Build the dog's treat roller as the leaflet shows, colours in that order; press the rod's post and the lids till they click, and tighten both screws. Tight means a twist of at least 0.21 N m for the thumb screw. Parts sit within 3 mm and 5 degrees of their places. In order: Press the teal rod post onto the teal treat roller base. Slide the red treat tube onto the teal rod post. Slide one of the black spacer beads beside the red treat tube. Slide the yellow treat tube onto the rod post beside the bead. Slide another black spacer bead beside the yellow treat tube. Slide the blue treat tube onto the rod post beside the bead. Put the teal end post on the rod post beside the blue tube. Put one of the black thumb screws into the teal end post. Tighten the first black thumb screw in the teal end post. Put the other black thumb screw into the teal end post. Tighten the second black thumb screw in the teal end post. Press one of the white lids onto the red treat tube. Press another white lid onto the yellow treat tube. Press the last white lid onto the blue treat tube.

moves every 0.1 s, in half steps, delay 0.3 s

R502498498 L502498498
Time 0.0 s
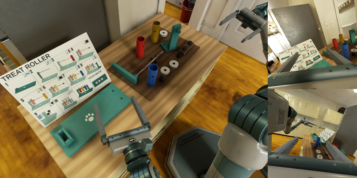C558 R622626416420507441440488579128e718677408 L483626317462507592591522535128e560683228

hold
L500498498500500502500
L498500500499498506500
L494500501496496511500e503498495
L492502500495496515500
L490502500492496520500e506492487
L487502498490494524500e508492486
L484504499489492529500e509490482
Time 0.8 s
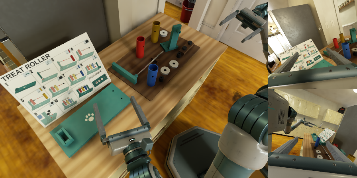C558 R622626416420507441440488579128e718677408 L483626318461507592590525536128e560683228

L484504499486490535500e511492484
L482504499485490539500e513490483
L482504499482490544500e513488481
L482504499478488547500e514486479
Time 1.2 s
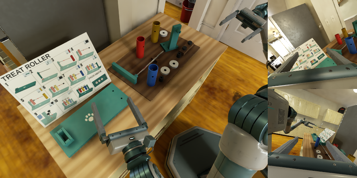C558 R622626416420507441440488579128e718677408 L480627318456506590583542538128e562681225

L481504497475488552500e514486479
L483502497474486556500e516484477
L485500495471486560500e518484476
L487498494466484566500e518482474
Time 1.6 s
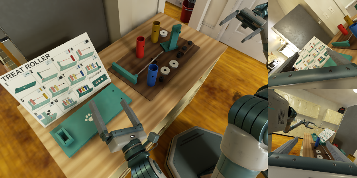C558 R622626416420507441440488579128e718677408 L476628318449503586565567536128e564679221

L488494492462484570500e518480474
L490492490458482577500e517478472
L491486485454482582500e515478473
L495480483449478587500e513476473
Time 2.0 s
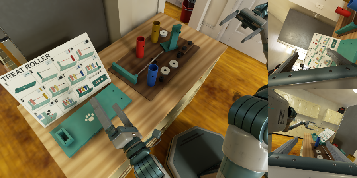C558 R622626416420507441440488579128e718677408 L473628317441498581531592525128e567675217

L496472478444476592500e511474473
L498462476437474597500e509472474
L497454474434470602500e504472477
L499450474430468605500e500474478
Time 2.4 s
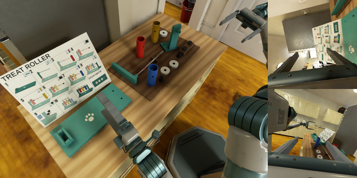C558 R622626416420507441440488579128e718677408 L471626316436490576486599501128e569672213

L504448477430468605500
L506444480428468603500
L511446484428466603500
L517448491430466603500
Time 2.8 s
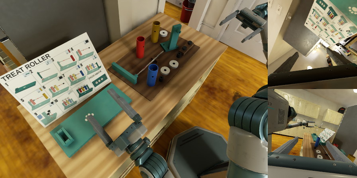C558 R622626416420507441440488579128e718677408 L470619311432478570436564458128e570666208

L522454496430468603500
L527460503429470601500
L530470509429470601500
L533478514429472599500
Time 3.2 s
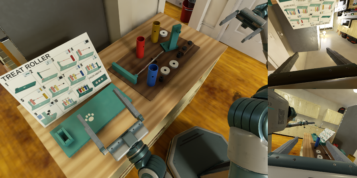C558 R622626416420507441440488579128e718677408 L472610309436467570429491430128e569662204

L534488518431474599500
L534496520433476596500
L532506520434478594500
L529514523436480591500e492478489
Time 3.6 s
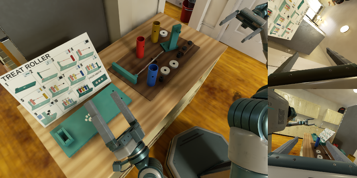C558 R622626416420507441440488579128e718677408 L477604310446462575470426440128e568657201

L526522521437482587500e492480489
L522528518439484585500e492480491
L517532515440486581500e492480489
L512536512443488576500e492478489
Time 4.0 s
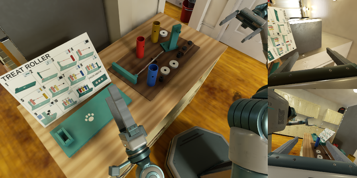C558 R622625416420507441440488579128e718677408 L483605315457467584535408482128e566652198

L508538511446490571500
L505540507449492567500
L501538504453494562500
L498538500456496557500
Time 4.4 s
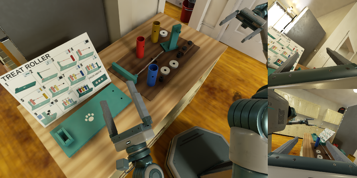C558 R622626416420507441440488579128e718677408 L485610317462478590572432514128e565649197

L498534498459496553500
L495532497462496548500
L495528495467498541500e495488497
L495524495472498534500e496494499
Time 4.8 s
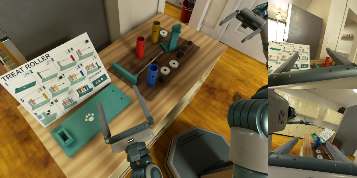C558 R622626416420507441440488579128e718677408 L486617319464491593590472532128e564646195

L495520495477500529500e498496498
L497516494480500524500e497492496
L497512494485500517500e497492496
L499508494490498512500
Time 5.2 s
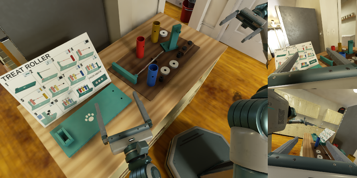C558 R622625416420507441440488579128e718677408 L484623318463502593593505537128e563644194

L499504496
L502500498496500503500
hold
hold
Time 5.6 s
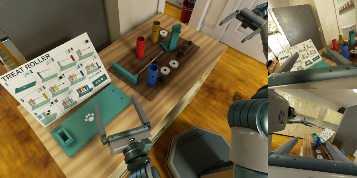C558 R622626416420507441440488579128e718677408 L483626318462506592591520536128e563643194

L502498498
hold
hold
hold
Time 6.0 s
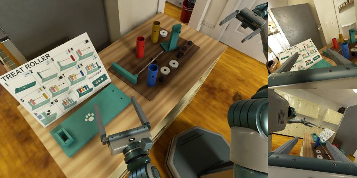C558 R622626416420507441440488579128e718677408 L483626318462508592591522535128e563642194

L504498497
L504496497
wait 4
B498505504
B494514511
B488525520
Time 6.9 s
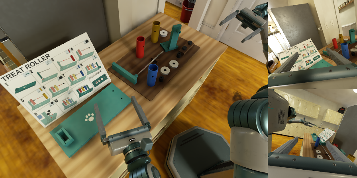C558 R622626416420507441440488579128e718677408 L483626317462508592591522535128e563642193

L494502489502500500500 B483535528
B479543535
B475550540
L502500498 B472554545
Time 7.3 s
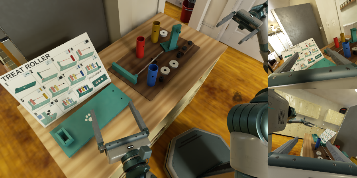C558 R615626412422506438438488578128e710677405 L480625309459508591590522538128e563642186

B471557547
B471558548
L502498500 B472557547
B473554545
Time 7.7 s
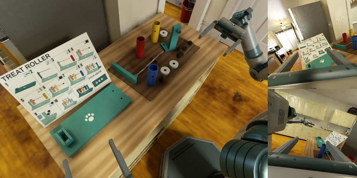C558 R587626388430507429429488570128e683677394 L465626269449507586585522549128e563643159

B475549540
B479542535
B484533528
B489524520
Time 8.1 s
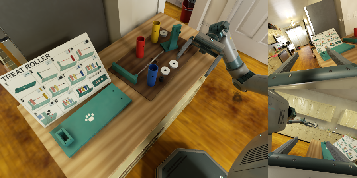C558 R555626352442507419419488557128e647677372 L453626216436507577576521561128e568643120

B494513511
hold
hold
hold
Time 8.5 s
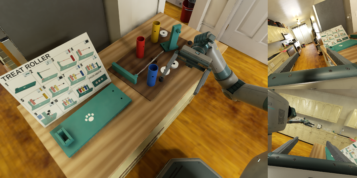C558 R543625334447507415415488552128e636677363 L452626191431507572571521567128e572642107

hold
hold
hold
hold
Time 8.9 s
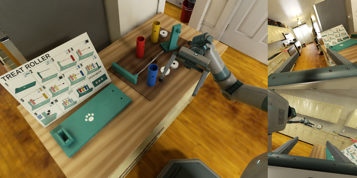C558 R543626334448507415415488551128e634677362 L452626191430507571571522567128e572642106

hold
R485506515500512490494
R466514527502522479488
R454522537503530471500
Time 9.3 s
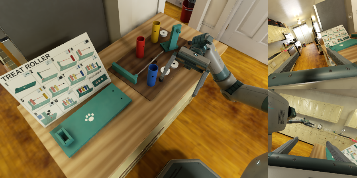C558 R543626334448507415415488551128e634677362 L451626190430507571571522567128e572643106

R453524540502532469495
R453524541502534469500
R453524541504534469494
R455522541504534469500
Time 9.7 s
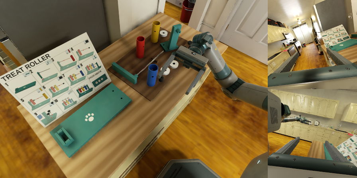C558 R538628337441513421420496560116e636675365 L452626190430507571571522567128e572643106

R455522543504534469494
R455524543502534469500e488472525
R455524543503534471495
R455524543503534471500
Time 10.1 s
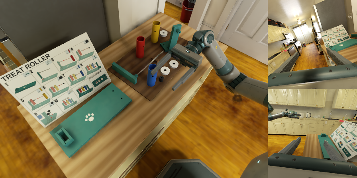C558 R529632345430528434434510575105e637669370 L452626190430507571571522567128e572643106

R457524543504534469494
R459524542504534469500
R459524542504534469494
R459524542502534469500
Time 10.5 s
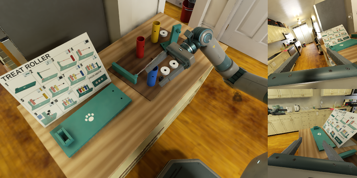C558 R520637353424542450454519586094e634664375 L452626190430507571571522567128e572643106

R461524542502534469494
R461524542504534469500
R463522542504534469495
R465522541504534469500
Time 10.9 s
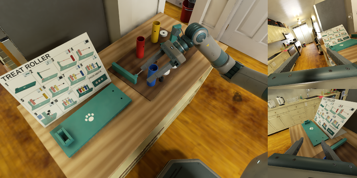C558 R512642361426558467477525594082e627657379 L452626190430507571571522567128e572643106

R467526541504532469494e431468503
R471528540504532469500
R473532538502532469494
R476536537503534471500
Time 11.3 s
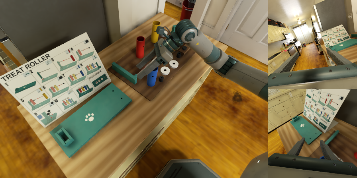C558 R505646368433573482502525597071e616650382 L451626190430507571571522567128e572643106

R482540536505534471495
R486542535504534469500
R490544532504534469494e446466494
R492548532504532469500e456452502
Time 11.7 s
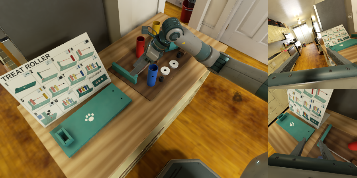C558 R499653376448586497529521594053e602644381 L451626190430507571571522567128e572643106

R494548534504532469494e458450502
R496550533504532469500e455446500
R497546529503532471500e452456493
R500530520503522481500
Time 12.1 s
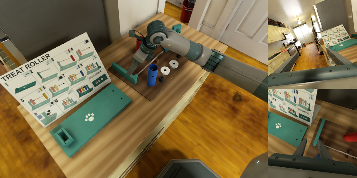C558 R496661381464593506548512587048e595639380 L451626190430507571571522567128e572643106

hold
hold
hold
hold
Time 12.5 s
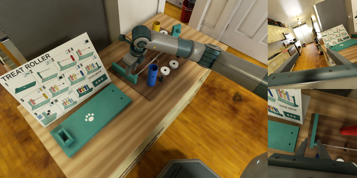C558 R495669386483598513564501577042e587631380 L451626190430507571571521567128e572643106

hold
hold
hold
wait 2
R500520500500500500495
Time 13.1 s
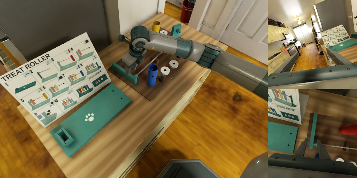C558 R495670387484598514565500576042e587631380 L451626190430507571571522567128e572643106

R496542503500500500490
R495558505
R495556507
R497544507
R498530502
R500516502
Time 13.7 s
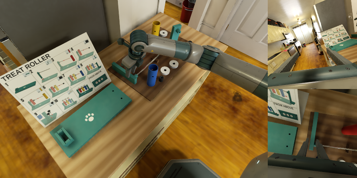C558 R495676387484598513565500576032e587633379 L451626190430507571571522567128e572643106

hold
hold
hold
R504498499500500500468
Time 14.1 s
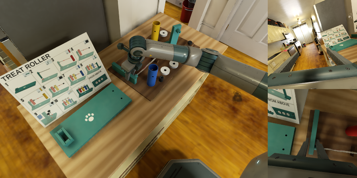C558 R494683388484598513565500576032e587636378 L451626190430507571571522567128e572643106

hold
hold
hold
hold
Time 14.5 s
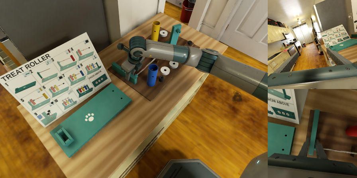C558 R494683388484598513565500576019e587636378 L451626190430507571571522567128e572643106

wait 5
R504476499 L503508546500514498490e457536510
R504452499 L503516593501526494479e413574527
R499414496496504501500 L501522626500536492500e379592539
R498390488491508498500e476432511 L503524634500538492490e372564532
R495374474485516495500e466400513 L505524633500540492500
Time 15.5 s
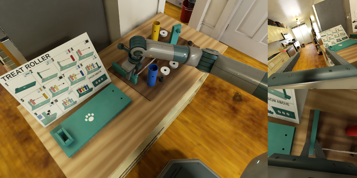C558 R494681388485598513565500576019e587636378 L452627194434508574574521564107e571644106

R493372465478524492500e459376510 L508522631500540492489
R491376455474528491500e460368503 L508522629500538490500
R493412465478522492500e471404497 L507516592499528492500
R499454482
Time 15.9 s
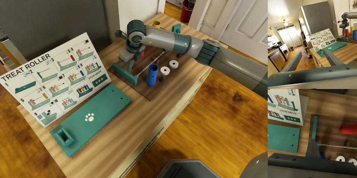C558 R493662385487599508570504572000e584625380 L451631218453509588588516545086e549657112

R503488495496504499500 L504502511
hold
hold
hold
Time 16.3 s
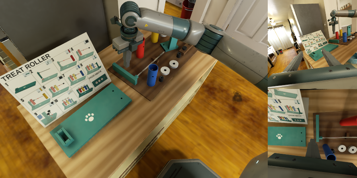C558 R491649380492600498578508562000e579607380 L452634233468511594594513531086e532656114

R502502502502500502514 L502498500
R506524509511494506500e525502514
R510552521521488512522e543512524
R513572526528484517500
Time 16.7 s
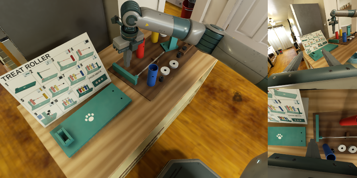C558 R491648380491600498578508562000e579607380 L452634233468512594594513531086e531655114

R511578528530482521514
R509576527532482520500
R509570525530482519500
R507548517521488512500
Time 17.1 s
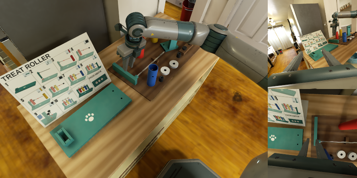C558 R493658383484598510573505568041e585609384 L452634233468512594594513531086e531655114

hold
hold
R502498500500500502500
hold
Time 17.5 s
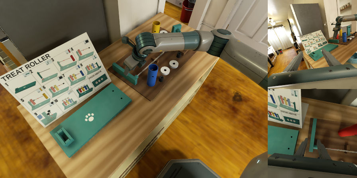C558 R494669387472593524566500575042e595617387 L452634233468512594594513531086e531655114

hold
R499518504500500500495
R493540507500500500490
R490556510
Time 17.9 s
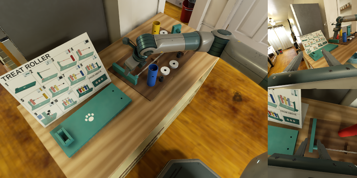C558 R494670387472593525566500575042e596618387 L452634233468512594594513531086e531655114

R490556510
R494544509
R497530505
R500516502
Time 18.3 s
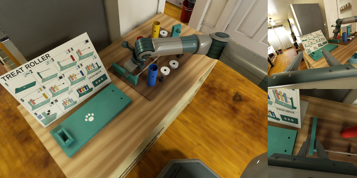C558 R492677389472593524566500575032e595621386 L452634233468512594594513531086e531655114

hold
hold
hold
R502498500500500500468
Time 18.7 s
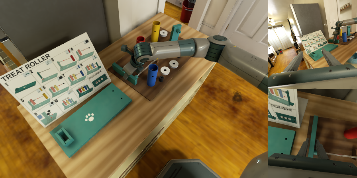C558 R491682390472593524566500575032e594624385 L452634233468512594594513531086e531655114

hold
hold
hold
hold
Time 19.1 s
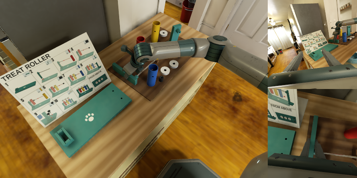C558 R491682390472593525566500575019e594624385 L452634233468512594594513531086e531655114

hold
R502478500 L512506541504508499460
R502454500 L520512582507518497460
R502418502498504500500 L525518609511524496479
R504394499494508499500 L525518613511524496500
R506376497487518496500 L527520613511524496500
R507372493482526493500 L529518612511526496500
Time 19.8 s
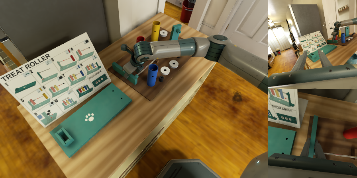C558 R491679390472593524566500575019e594623385 L453636239472510595596511527046e527656116

R504378487478532492500 L527518613511526496500
R499388476476534492500 L528518615511526496500
R494406456476536492500 L528518615511526494500
R486422436477536494500e448446473 L529518612511526494500
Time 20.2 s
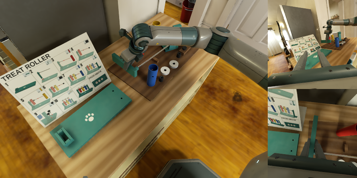C558 R491660389476595520573504568019e590612386 L457639260487503599599507513045e513662127

R479446412476536492500e445448470 L527518613511524496500
R472462393476534492500e444452464 L527518613511524496500
R469476382476534492500e442460460 L527520613511524496500
R467480378477534494500e441474458 L526518607509524496500
